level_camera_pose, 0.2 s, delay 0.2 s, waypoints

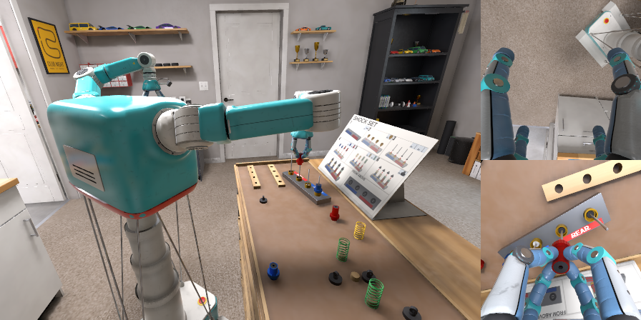R 231 321 834, 0 100 -1, 84 1 55, 14, tips 0 -13 122, 13 0 122, 0 14 122, -14 0 122. L -444 148 1149, -1 100 -1, 83 0 -55, 126, tips 0 73 123, 73 0 123, 0 -73 123, -73 0 123. Base. Camera 1327, -1 37 93, 100 4 0
R558580459500600499584501555014t500500500i500500500m500500500r500500500 L389537537499600499583500445126t500500500i500500500m500500500r500500500 B500500500

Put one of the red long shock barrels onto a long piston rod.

R558590458500600499584501554000t500510495i485500492m500485492r514500493 L389537537500600500583500445126 B499500500
